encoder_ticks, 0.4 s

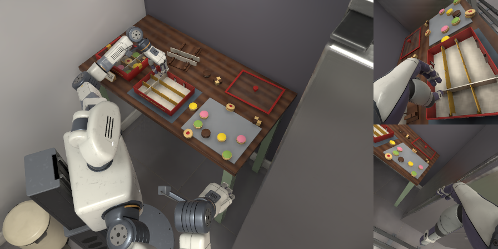R joints 113 75 -56 132 -64 93 -148, 320 -230 335, 0 0 -100, 82 57 0, 96, tips 15 -12 123, 21 106 124, 4 106 125, -13 107 122, -28 104 102. L joints -21 62 48 91 99 -92 -55, 376 563 76, 3 -6 -100, -73 68 -6, 16, tips 15 -32 124, 24 -62 125, 7 -62 125, -10 -40 65, -22 -39 59. Torso joints 641. Base. Camera 166 -507 1238, 17 52 -83, 94 -33 -1
3335,2901,1412,3551,1324,3103,367,96,15,-12,123,21,106,124,4,106,125,-13,107,122,-28,104,102,1810,2758,2590,3080,3172,999,1419,16,15,-32,124,24,-62,125,7,-62,125,-10,-40,65,-22,-39,59,641,0,0,2048

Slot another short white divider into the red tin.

3334,2902,1412,3552,1324,3102,367,96,15,-12,123,21,106,124,4,106,125,-13,107,122,-28,104,102,1821,2793,2541,3080,3036,1175,1711,15,15,-32,124,24,-62,125,7,-63,125,-10,-40,66,-22,-39,59,642,0,0,2048
